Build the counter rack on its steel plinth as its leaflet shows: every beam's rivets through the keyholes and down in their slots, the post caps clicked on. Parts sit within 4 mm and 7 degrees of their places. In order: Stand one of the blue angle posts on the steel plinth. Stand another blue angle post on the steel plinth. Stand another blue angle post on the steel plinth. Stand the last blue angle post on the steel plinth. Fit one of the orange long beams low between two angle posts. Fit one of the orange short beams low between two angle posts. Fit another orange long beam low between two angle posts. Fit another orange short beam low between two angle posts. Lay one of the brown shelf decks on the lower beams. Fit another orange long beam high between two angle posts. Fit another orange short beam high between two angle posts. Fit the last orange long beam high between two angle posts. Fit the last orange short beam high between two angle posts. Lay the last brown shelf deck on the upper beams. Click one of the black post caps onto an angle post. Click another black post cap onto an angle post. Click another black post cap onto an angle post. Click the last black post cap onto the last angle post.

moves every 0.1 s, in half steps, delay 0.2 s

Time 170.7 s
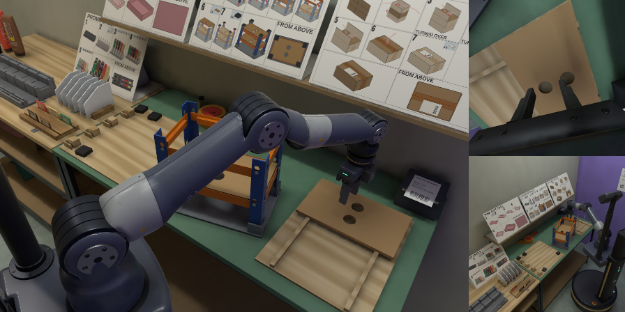C538 R587691437499600499567502574046e518607400

R510510498500492498500
hold
hold
hold
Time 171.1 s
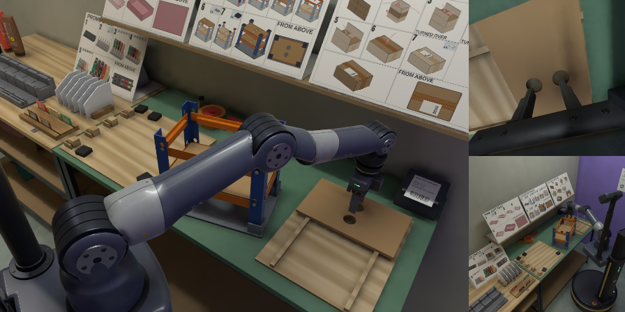C538 R592696436500600499559501581046e519613400

hold
R498512498
R498528498
R498538498
R498542500502502500500
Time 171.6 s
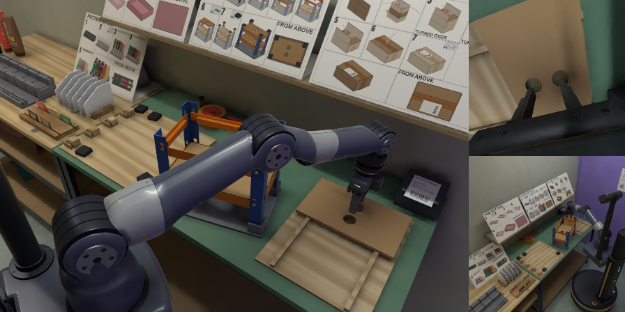C538 R592698436500600499559501580046e520614400

R498536500
R498522498
R498508498
hold
